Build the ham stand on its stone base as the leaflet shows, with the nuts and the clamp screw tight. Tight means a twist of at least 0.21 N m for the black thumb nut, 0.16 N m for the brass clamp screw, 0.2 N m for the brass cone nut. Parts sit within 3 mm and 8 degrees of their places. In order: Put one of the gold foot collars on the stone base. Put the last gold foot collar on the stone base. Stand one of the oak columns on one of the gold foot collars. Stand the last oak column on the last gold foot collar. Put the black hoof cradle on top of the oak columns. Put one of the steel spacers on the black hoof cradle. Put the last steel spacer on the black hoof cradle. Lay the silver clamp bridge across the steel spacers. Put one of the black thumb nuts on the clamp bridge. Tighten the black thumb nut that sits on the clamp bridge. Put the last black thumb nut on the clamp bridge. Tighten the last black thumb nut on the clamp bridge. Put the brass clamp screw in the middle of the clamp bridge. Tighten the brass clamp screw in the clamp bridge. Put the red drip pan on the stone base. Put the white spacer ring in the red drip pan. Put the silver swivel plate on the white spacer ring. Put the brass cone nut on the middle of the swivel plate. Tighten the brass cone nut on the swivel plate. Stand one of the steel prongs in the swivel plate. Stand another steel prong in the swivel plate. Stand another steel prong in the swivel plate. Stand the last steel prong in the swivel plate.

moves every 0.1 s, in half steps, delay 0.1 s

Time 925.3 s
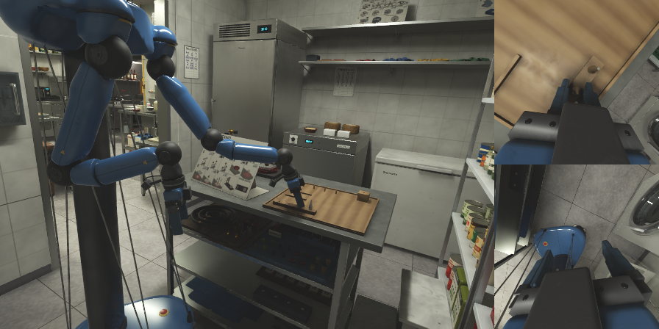C515 R450607453515599499503499400094e363566457 L564622540540591498493501400030e462556554

hold
L500500500500500500470
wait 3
L500498500
hold
hold
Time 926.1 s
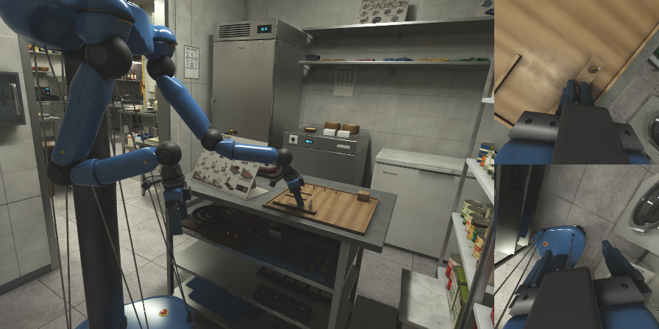C515 R450607453515599499503499400094e363566457 L564622540540591498493501400014e462556554

hold
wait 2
L500474500
L502446504
L512428518500498500500
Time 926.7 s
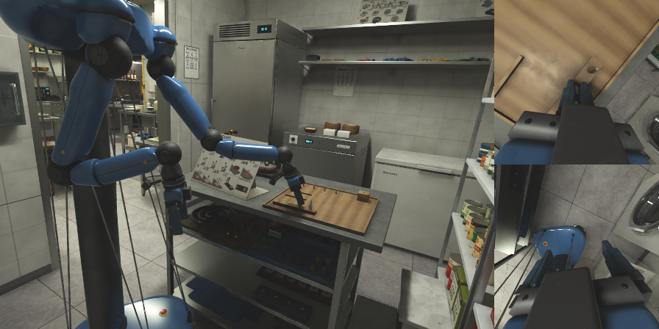C515 R450607453515599499503499400094e363566457 L564618540540591497492501400013e462556554

L521422534
L527418545
L527420549500498502500
L529418549
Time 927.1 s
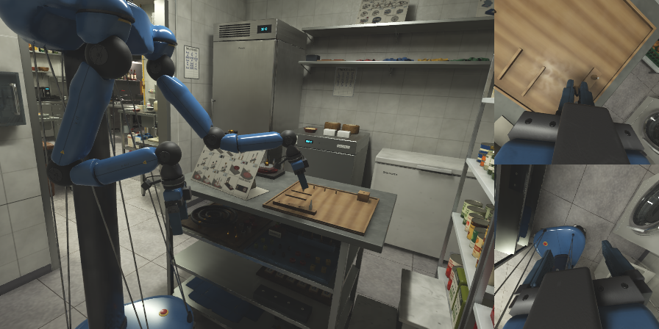C515 R450607453515599499503499400094e363566457 L569601548541591498494500400013e465554557

L529418549
L527418549500498500500
L527416547
L529418547
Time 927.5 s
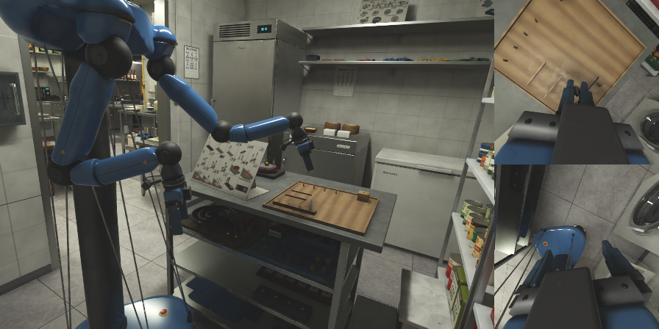C515 R450607453515599499503499400094e363566457 L575583559540592498495500400013e473547561

L529418549
L529418549
L529418549
L527418547502498500500
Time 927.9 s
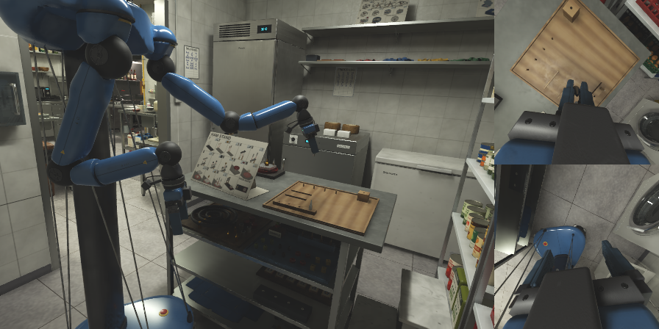C515 R450607453515599499503499400094e363566457 L582565569540592498495500400013e481537566

L525422542
L521436536
L514454526
L508476514
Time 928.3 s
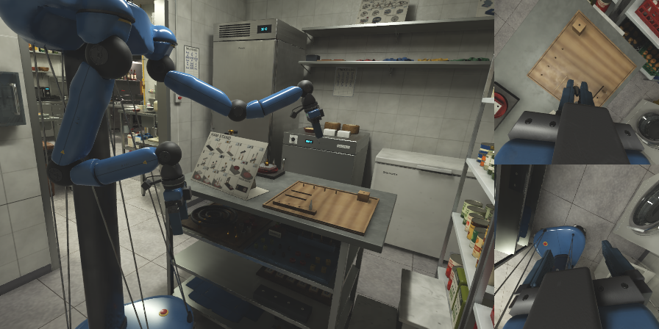C515 R450607453515599499503499400094e363566457 L587550578540592499496501400013e488524571

hold
hold
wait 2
B497502498
B490504496
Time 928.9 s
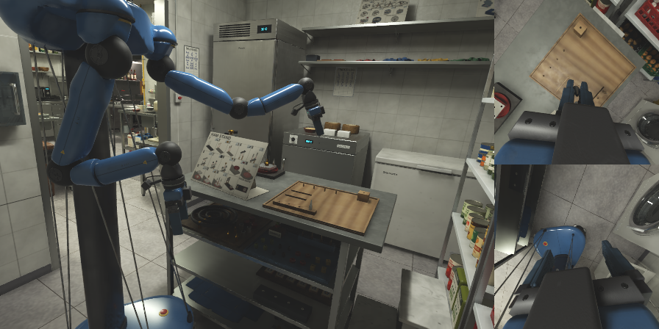C515 R450607453515599499503499400094e363566457 L588548579540592499496501400013e490522572

B483507493
B477510490
B471514488
B465517485
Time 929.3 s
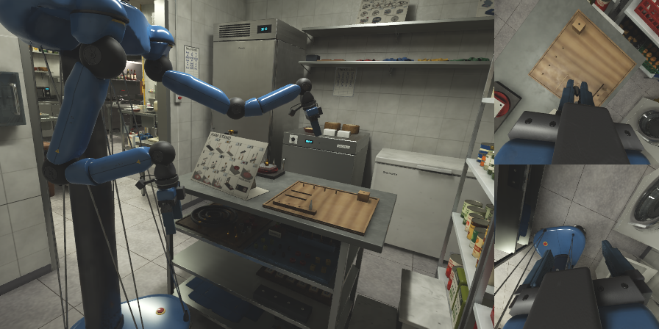C515 R443608455514599499501499400094e355566461 L583549578540592499494501400013e484522573

B460519482
B456520481
B452522480
B448525477
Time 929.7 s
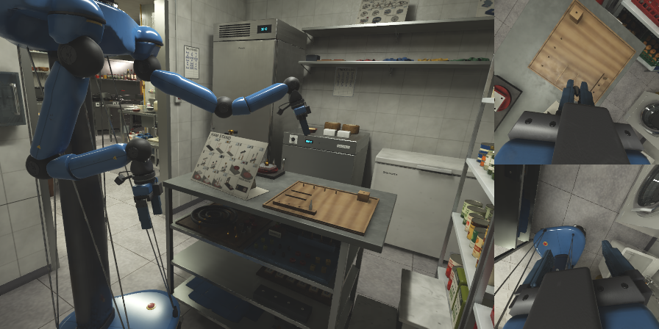C515 R422607461515599498496499400094e336566472 L569548577540592497489501401013e471522577

B446526476
B444527475
B443527475
B442527475
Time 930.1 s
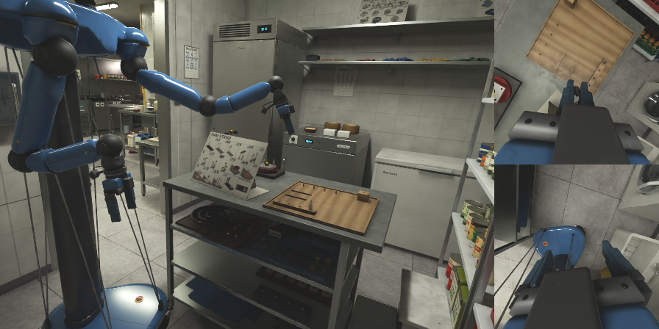C515 R396607471515599497488499401094e310566488 L550548576539592494482501402013e452522583

B443527476
B445526476
B448524477
B450523478
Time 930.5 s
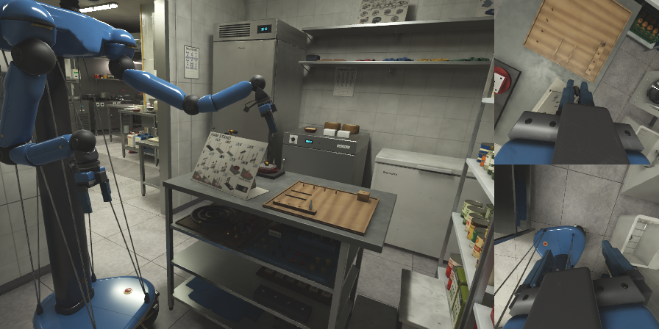C515 R368607484514599496481499402094e285566507 L530548577539592491474501403013e433522591

B454522480
B458520482
L502500500 B464517484
B469514486
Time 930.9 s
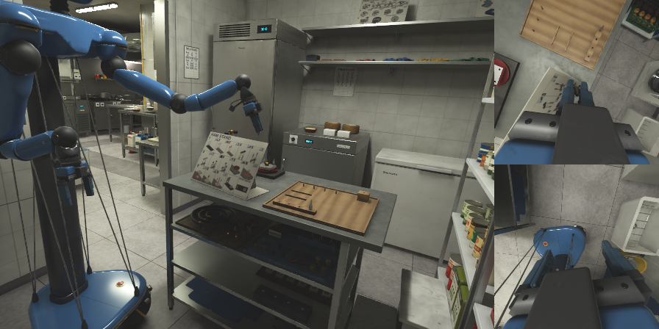C515 R346607496514599495475499403094e265566524 L514548579538592488468501405013e418522599

B475511489
B481509492
B488506495
B495503498
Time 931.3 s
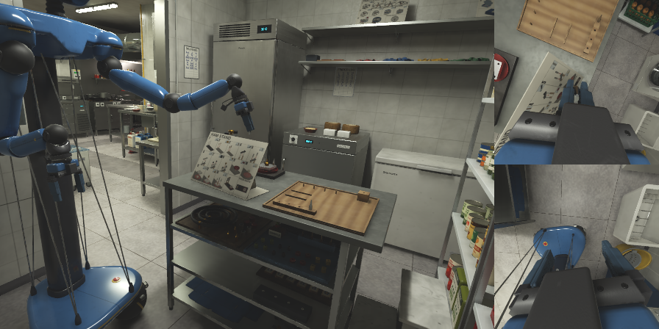C515 R335607504514599495471499404094e254566534 L505548580538592487465501406013e410522603

B499502499
B499507497
B498513494
B498519492
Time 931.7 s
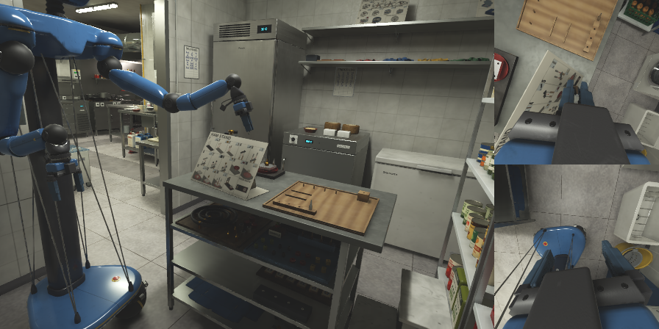C515 R334607505514599495471499404094e253566537 L505548580538592487464501407013e409522605

B497525491
B496531489
B495535486
B495540484
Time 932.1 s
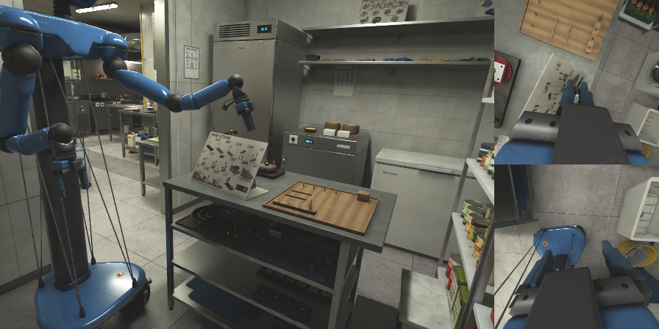C515 R334607514514599494468499405094e254566548 L507548584537592486461501408013e413522612

B495544482
B495547481
B494550480
B494552479
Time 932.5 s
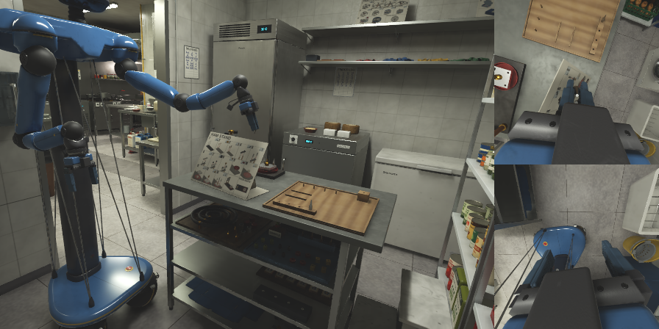C515 R335607531513599494463499407094e258566569 L512548591537592484457501410013e419522624

B494554479
B494555478
B494556478
B494556478
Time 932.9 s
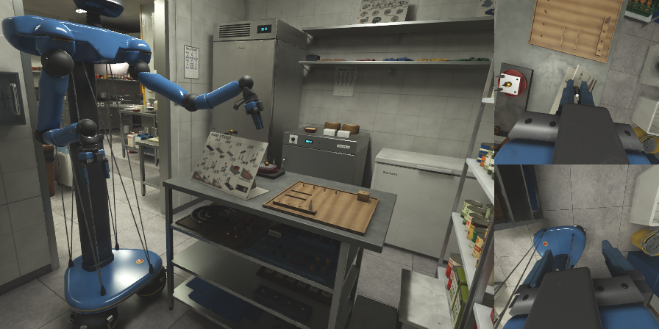C515 R339607551513599493457499410094e263566594 L519548600535592481451501413013e428522638

B494554478
B494552479
B494550480
B494548481
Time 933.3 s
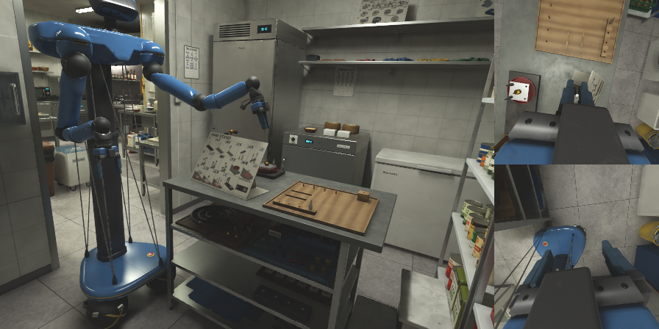C515 R343607571512599492451499413094e271566619 L527548608534592479445501416013e439522652

B495545482
B495541484
B495536486
B496531488
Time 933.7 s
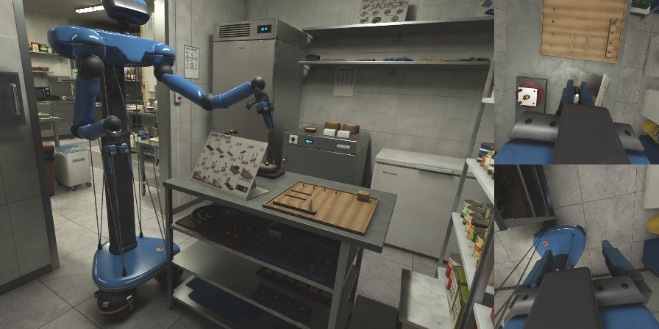C515 R348607588512599491446499416094e278566640 L533548615533592477440501420013e448522663

B497525489
B498520491
B498514494
B499509497
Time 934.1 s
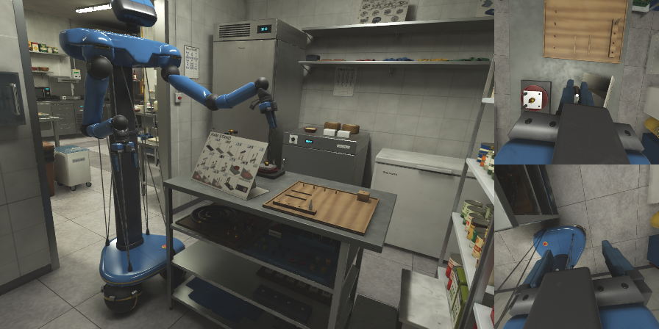C515 R351607598511599491443499418094e283566651 L537548618532592476438501422013e453522669

hold
hold
hold
hold
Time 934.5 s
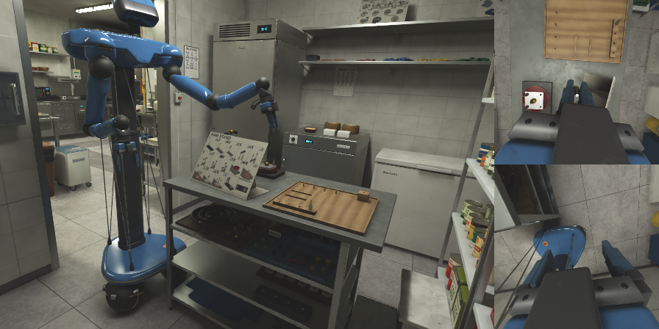C515 R352607599511599491443499418094e284566654 L538548619532592476437501422013e454522671

hold
hold
hold
hold
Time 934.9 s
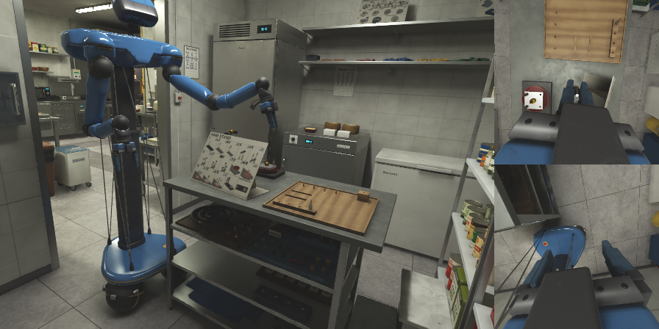C515 R352607599512599491443499418094e284566654 L538548618532592476437501422013e454522671

hold
hold
hold
L502522520
